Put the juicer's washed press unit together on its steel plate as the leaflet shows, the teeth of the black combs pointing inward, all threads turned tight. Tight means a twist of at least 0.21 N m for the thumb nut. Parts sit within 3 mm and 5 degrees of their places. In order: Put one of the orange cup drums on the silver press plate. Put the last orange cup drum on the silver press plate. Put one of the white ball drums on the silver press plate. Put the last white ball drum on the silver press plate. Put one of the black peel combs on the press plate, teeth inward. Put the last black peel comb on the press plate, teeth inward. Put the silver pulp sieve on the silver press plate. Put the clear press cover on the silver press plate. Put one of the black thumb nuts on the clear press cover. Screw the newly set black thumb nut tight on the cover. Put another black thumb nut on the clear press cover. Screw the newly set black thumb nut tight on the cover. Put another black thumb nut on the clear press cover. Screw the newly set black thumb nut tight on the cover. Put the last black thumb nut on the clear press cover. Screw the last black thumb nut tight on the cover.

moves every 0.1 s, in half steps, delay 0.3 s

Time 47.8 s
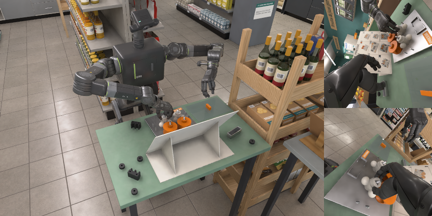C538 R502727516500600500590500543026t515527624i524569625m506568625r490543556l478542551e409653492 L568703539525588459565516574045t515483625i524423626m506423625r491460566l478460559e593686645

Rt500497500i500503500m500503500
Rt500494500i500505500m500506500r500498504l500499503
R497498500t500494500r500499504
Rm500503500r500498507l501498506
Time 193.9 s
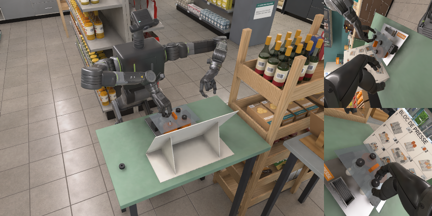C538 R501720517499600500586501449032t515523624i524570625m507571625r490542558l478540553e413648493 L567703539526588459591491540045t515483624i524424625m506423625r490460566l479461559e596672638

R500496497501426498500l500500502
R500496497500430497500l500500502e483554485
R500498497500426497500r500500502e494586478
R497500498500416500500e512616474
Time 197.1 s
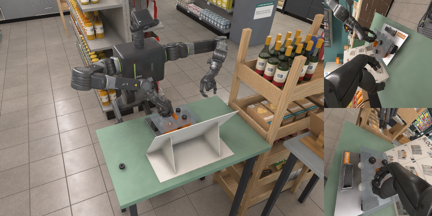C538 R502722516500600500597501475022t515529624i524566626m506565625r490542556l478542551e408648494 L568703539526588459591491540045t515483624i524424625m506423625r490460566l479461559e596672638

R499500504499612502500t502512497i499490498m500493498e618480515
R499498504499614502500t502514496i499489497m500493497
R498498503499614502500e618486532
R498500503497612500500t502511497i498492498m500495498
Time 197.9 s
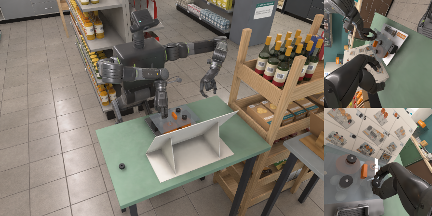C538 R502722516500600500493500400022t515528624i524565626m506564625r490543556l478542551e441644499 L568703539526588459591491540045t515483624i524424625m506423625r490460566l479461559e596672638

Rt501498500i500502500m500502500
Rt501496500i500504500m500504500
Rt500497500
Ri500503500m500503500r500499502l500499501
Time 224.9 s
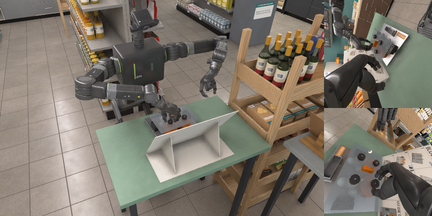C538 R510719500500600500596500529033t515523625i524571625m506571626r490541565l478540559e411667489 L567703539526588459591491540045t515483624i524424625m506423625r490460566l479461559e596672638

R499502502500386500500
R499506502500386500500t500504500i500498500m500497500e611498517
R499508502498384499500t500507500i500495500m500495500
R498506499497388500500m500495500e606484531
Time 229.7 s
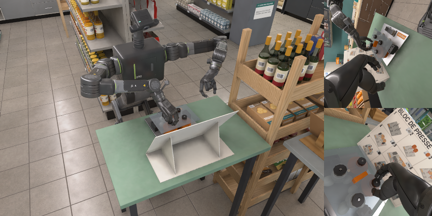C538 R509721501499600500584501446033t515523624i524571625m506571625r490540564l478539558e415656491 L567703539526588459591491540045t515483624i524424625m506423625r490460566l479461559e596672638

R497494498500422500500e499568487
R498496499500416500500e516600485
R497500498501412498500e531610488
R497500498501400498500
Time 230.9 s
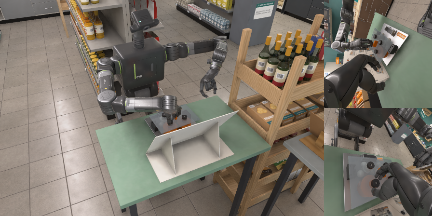C538 R510720500501600501501499600029t515525624i524569625m506570625r490540566l478539560e442679492 L568703539526588459591491540045t515483624i524424625m506423625r490460566l479461559e596672638

R496498499497522500500t501514496i499495498m500495498r500500498l501500498
R494500498497572500500t502523492i498490496m499491496r500500497
R494498498499604502500t504526491i498488496m499490496l501500497e413502470
R494498501499620502500t504526491i498487496m500489496r500500497
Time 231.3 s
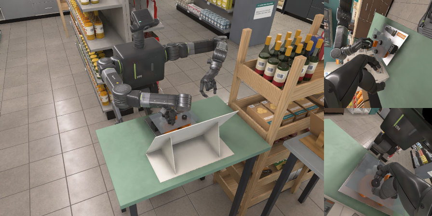C538 R510721501500600501459500591024t515527624i524566625m506566625r490540566l478539560e448675494 L568703539526588459591492540045t515483624i524424625m506423625r490460566l479461559e595672638

R494496501500626500500t505524492r500500497l501500497e379490476
R494498501498626499500
R494498501498624499500t505522492i499488496m499491496r500500497l500500498
R495498504500612500500t505520494i499489497m499491497l500500498e416458503
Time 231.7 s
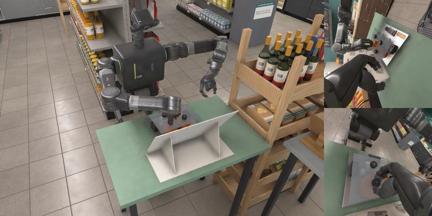C538 R510721500499600500528500596020t514529623i523565625m506564624r490540562l479539556e429675489 L568703539526588459591491540045t515483624i524424625m506423625r490460566l479461559e596672638

R495498504501596498500t504518494m499492497r500501497l500500498
R496498505500586497500t504516495i498490497m500493497l500501498
R496498505498582499500t504515496i498491498m500494498
R496498505500578500500t504514496r499501499e496440512
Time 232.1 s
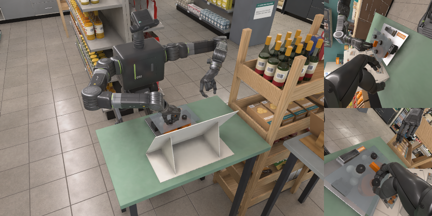C538 R510721500499600500589501547020t514530624i524566625m506565624r490540559l479539554e412668489 L568703539526588459591491540045t515483624i524424625m506423625r490460566l479461559e596672638

R496498505500576500500l500501499
R498498503498576499500r500501499e516474505
R498498503498584499500
R499498504498590499500
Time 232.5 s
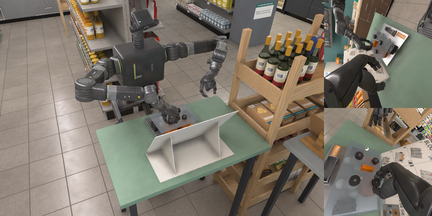C538 R509721500499600500600501492021t515529624i523566625m506565624r490541557l479540552e410657491 L568703539526588459591491540045t515483624i524424625m506423625r490460566l479461559e596672638

R499498504500598500500r499501499l500501500e574474507
R499498504500612500500
R500498503498622499500e615478520
R500498503497626500500
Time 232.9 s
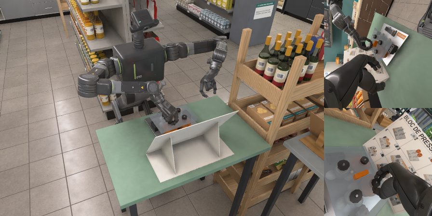C538 R509721500499600501579501438021t515529624i523566625m506565624r490542556l478541551e418654491 L567703539526588459591491540045t515483624i524424625m506423625r490460566l479461559e596672638

R500498503497614500500t502508498i500495499m500497499e606494528
R500498503499594502500t500501500i500501500m500501500
R499498502499548502500t500499500i500501500
R500498500500490500500t501498500i500502500m500501500
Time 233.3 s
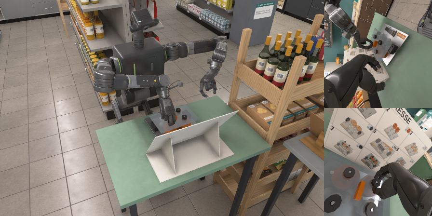C538 R509721501500600501508501400021t515529624i523566625m506565624r489543556l478542551e440652495 L568703539526588459591491540045t515483624i524424625m506423625r490460566l479461559e595672638

R497498500498438499500t501498500i500502500m500501500
R496498499498402499500t501497500i500503500m500502500e419496478
R496498499500382500500m500503500
R497498500500378500500m500503500e385510477
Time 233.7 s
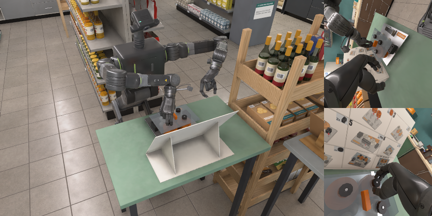C538 R510721501499600501483501402025t514527624i524568625m506567625r489543556l478542551e444652497 L568703539526588459591492540045t515483624i524424625m506423625r490460566l479461559e596672638

R496496502501382498500t500498500m500502500r500499502l501499502
R497492500500396497500r500499504l500499503e414502496
R497492500500406497500r501497505l501498505e433500500
R498490499501414498500r500499506l500499504e454504501
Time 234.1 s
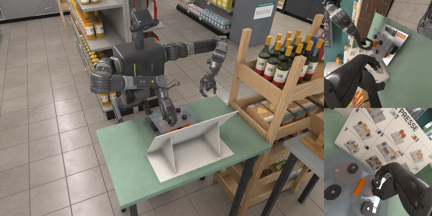C538 R510721501499600500563501422031t515524624i524571625m506570625r489542556l478542551e420654491 L567703539526588459591491540045t515483624i524424625m506423625r490460566l479461559e596672638

R497492498501420498500r500500504l500500503e470520497
R498492496501424498500r500501503l500500502e482530494
R497492498500424500500r500500502e497534490
R497496500500422500500r500500502l501500501e508546489
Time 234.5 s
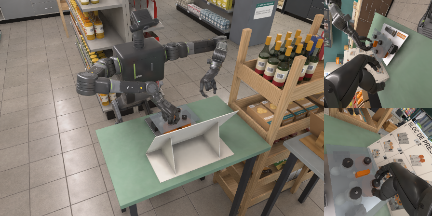C538 R509720501499600500597501476032t515523624i524571625m506570625r490540562l478540556e410655491 L568703539526588459591491540045t515483624i524424625m506423625r490460566l479461559e596672638

R497496500498418499500l501500501
R497500500500414500500r500500501
R500498500500400500500l500499501e565546493
R500500500500388500500
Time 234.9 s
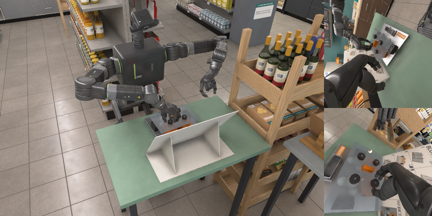C538 R509719500499600500596501529032t515523624i524571625m506570625r490540565l478540558e411664489 L568703539526588459591491540045t515483624i524424625m506423625r490460566l479461559e596672638

R499502502501378498500
R499506502500376500500e615518515
R499508502498374499500
R499506502498382499500t500503501i500496500m500497501e611498532
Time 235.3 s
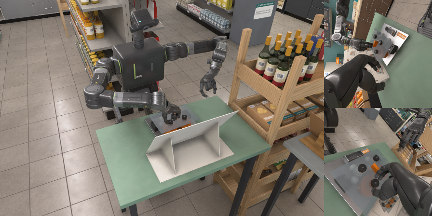C538 R510719500500600500554500584032t515523624i524571625m506570625r490540566l478539559e427673489 L568703539526588459591491540045t515483624i524424625m506423625r490460566l479461559e595672638

R497504500499400502500t500504501i500495500m500496501
R497500500497428500500t500504500i500495500m500495500e565480526
R496500499497462500500i500499499m500498499
R496498499497486500500t501510497i499495498m500496498r500500499l501500499
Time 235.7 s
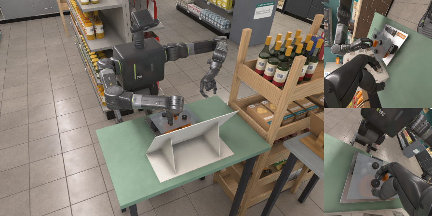C538 R510721501501600501473499596030t515524624i524569626m506569625r490540566l478539559e448673494 L568703539526588459591491540045t515483624i524424625m506423625r490460566l479461559e595672638

Rt501516496i499492498m500493498r500500497l501500497
R497498500t501519494i499491498m500492497
Rt501519494i499491498m500491497r500500497
R497498500500518500500t501518495r500500497l501501498
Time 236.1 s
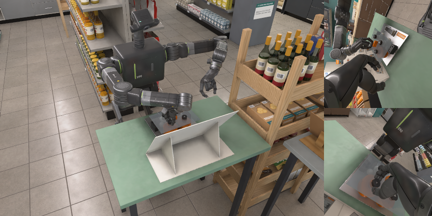C538 R510721500500600500451500587023t515527624i523566625m506566625r490540565l479539559e451671496 L568703539526588459591491540045t515483624i524424625m506423625r490460566l479461559e596672638

R497498500500546500500t501517495m500492497l501501498
R497498500500580500500t501516496i499493498m499493497r500500497l500501498e436504475
R497498500498604499500t501514496l500500498
R497498500498618499500i499494499m499494498r500501497l500500498e390496471
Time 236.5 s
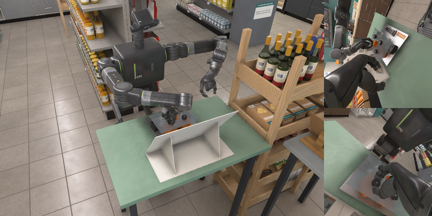C538 R510721500500600500454500589022t515528624i524565625m506565625r490540562l479539556e451672496 L568703539526588459591491540045t515483624i524424625m506423625r490460566l479461559e596672638

R497498500501624498500t502514496i499493498m500493497l500501498
R497498500501624498500t502516495m500492497r500501498l500501498e385476487
R497500500500622497500t502517495i499492497r500501498
R500500500498610499500t504516496i499493498l500501499
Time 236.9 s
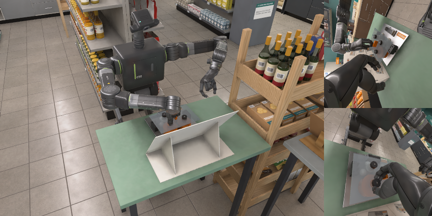C538 R510721500499600499529501596022t515528624i524565625m506566625r490541558l479540553e429672489 L567703539526588459591491540045t515483624i524424625m506423625r490460566l479461559e595672638

R499498502500594500500t503515496r499501499e449432512
R497498500500582500500r499502499
R497498500500576500500t502511497i499495499m500494498e492408524
R497498500500572497500
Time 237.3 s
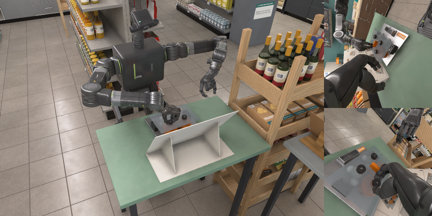C538 R510721501499600500589501546021t515529624i524564625m506566625r490542556l478542551e412662489 L568703539526588459591491540045t515483624i524424625m506423625r490460566l479461559e595672638

R497498500501566498500e514428525
R496500502500564500500e514470511
R497500500502570501500e515516493
R497500500500582500500e519546481
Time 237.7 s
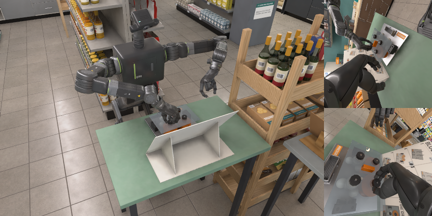C538 R510721501500600500600500502022t515528624i524565625m506566625r490543556l478542551e411649493 L568703539526588459591491540045t515483624i524424625m506423625r490460566l479461559e596672638

R497500500500592500500t503514496i498493498m499491497
R499500502500604500500t503516496i498492498m499490497
R499498502500616500500
R499498502500624500500m500491497e618488522
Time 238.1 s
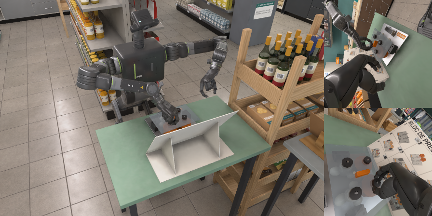C538 R510721501500600500585500448022t515529624i524565625m506566625r490543556l478542551e417650492 L568703539526588459591491540045t515483624i524424625m506423625r490460566l479461559e596672638

R497500500499626502500t501513496i499493498m500493497
R497500500499608502500t500506499i500497499m500497499
R497498500500584500500t500500499i500501500m500501500e569506521
R496498502500530500500t500499500m500501500
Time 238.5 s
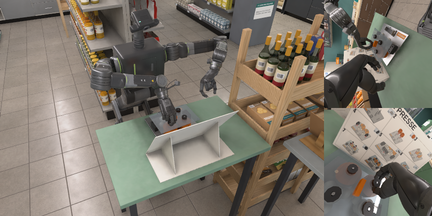C538 R510721501500600501532500405021t516529624i524565625m506565625r490543556l478542551e432648495 L568703539526588459591491540045t515483624i524424625m506423625r490460566l479461559e596672638

R496498502500474500500t501498500i500502500m500502500
R494500501500424500500t501498500i500503500m500502500
R496498499500394500500t500496500i500504500m500504500e409496475
R496498499500378500500t500497500m500502500
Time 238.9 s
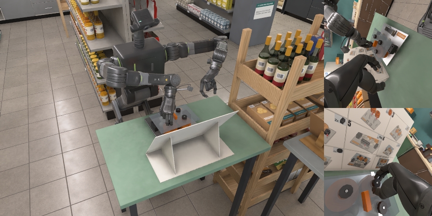C538 R510721501500600500478500403024t515527624i524566625m506567625r490543556l478542551e445649498 L568703539526588459591491540045t515483624i524424625m506423625r490460566l479461559e596672638

R497496500500376500500m500502500r500498502l500499502e387512479
R497496500501384498500t499499500r500499504
R497492500501398498500r500498507l501498506e421504496
R497490500501408498500l501499503e444502501
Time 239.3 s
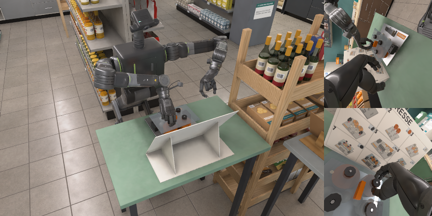C538 R509722501499600500550501414032t516523624i524570625m506570625r490543556l478542551e424650493 L567703539526588459591491540045t515483624i524424625m506423625r490460566l479461559e596672638

R500488500500416497500r500500504l501498504e460506500
R500490500500422497500r500500502l501499503
R498492499500426497500r500500502e482552487
R498494499501424498500l500500502e488592479
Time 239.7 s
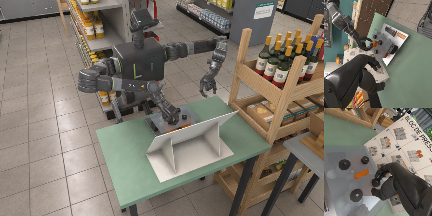C538 R509721501499600500594501467033t515523624i524571625m506571625r490541563l478540556e411651492 L568703539526588459591491540045t515483624i524424625m506423625r490460566l479461559e596672638

R497496498500420500500r500500501e508614479
R497498498500414500500r500499501e529618484
R497500498500404500500
R498500499500392500500
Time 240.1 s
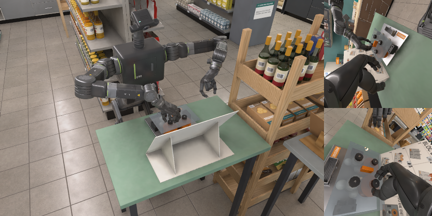C538 R510719501499600500598501519033t515523624i524571625m506571625r490541565l479539559e410667489 L568703539526588459591491540045t515483624i524424625m506423625r490460566l479461559e595672638

R500498500498380499500
R500502503500376500500e612508513
R500506503500374500500t500505500i500495500m500495500
R499510502498376499500e616484528
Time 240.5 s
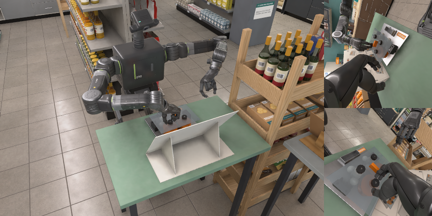C538 R509720500499600500572501570033t515523624i524571625m506571625r490540566l478539559e418678488 L568703539526588459591491540045t515483624i524424625m506423625r490460566l479461559e596672638

R499508502497388500500i500495500m500495500e601464532
R497502500497410500500t500499500i500499500m501500500e577450530
R496498499497458500500t501510497i499495498m500496498r500500499l500500499
R496498499499516502500t501521494i498490497m500491497r500500497l501500497
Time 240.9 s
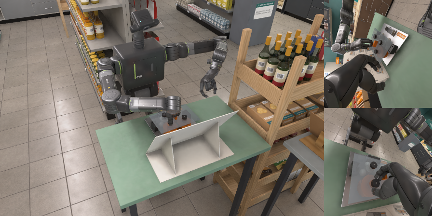C538 R510721500501600501483499599025t515526624i524567625m506567625r490540566l478539559e445677493 L568703539526588459591491540045t515483624i524424625m506423625r490460566l479461559e596672638

R495498496499568502500t501523493i498490497m499490496e448502479
R496498499497602500500t502518495i499492498m500493497r500500497l501501497
R496498499498618499500t503519494i499490497m500491496r500500497l501501497
R496498499498626499500t503520494m500490496
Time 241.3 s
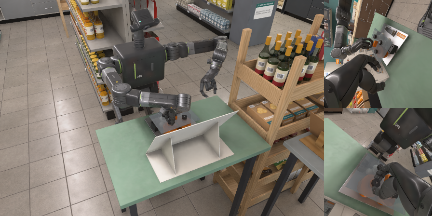C538 R510722500500600500468500595022t515528624i523565625m506565625r490540564l479539558e446673493 L568703539526588459591491540045t515483624i524424625m506423625r490460566l479461559e596672638

R494498501500624500500t504521493i498489497m499489496r500500497l500500498e383488486
R497498500501624498500t504521493m499489496r500501497l500500498
R500500500500614497500t507519494i499491498m497489496l500500498e416456503
R500500500500598500500t506516495i499492498m499489496r500501498l500501498
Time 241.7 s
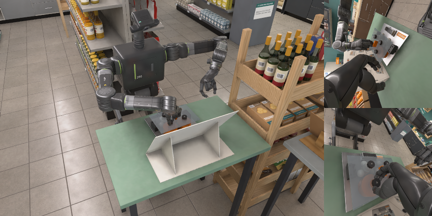C538 R510722500499600499536501593021t514529624i524565625m507566625r490540561l479540555e429674489 L568703539526588459591491540045t515483624i524424625m506423625r490460566l479461559e596672638

R497498500500586500500t504515496r500501498
R497498500500580500500t502511497i498494498m500492497
R496500502500578500500t501508498i499496499m500494498r500501499l500501499e497432515
R496500502500576500500r500501499e504450511
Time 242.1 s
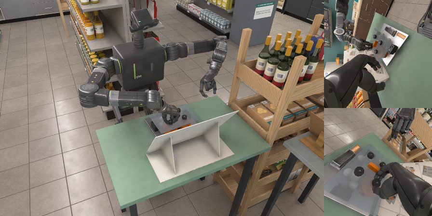C538 R509722500500600500591500541021t515530624i524565625m506566625r490541558l479540552e412667489 L568703539526588459591491540045t515483624i524424625m506423625r490460566l479461559e595672638

R496500502500576500500t501508498
R499500502500580500500t501510497i499494498m500493497r499501499
R499500502500588500500t501511497i499493498m500492497
R499500502500598500500t501514496i498492498m500491496
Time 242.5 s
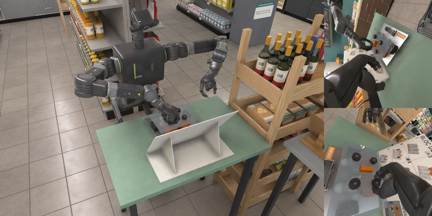C538 R510722501500600500598500482022t516529624i524565625m506566625r490542556l478542551e410654491 L568703539526588459591492540045t515483624i524424625m506423625r490460566l479461559e596672638

R499500502500610500500t502517495i498492498m500490496e592480510
R499500502500620500500
R497498500499626502500e620486526
R497498500500618503500t501510497i499495499m499494498
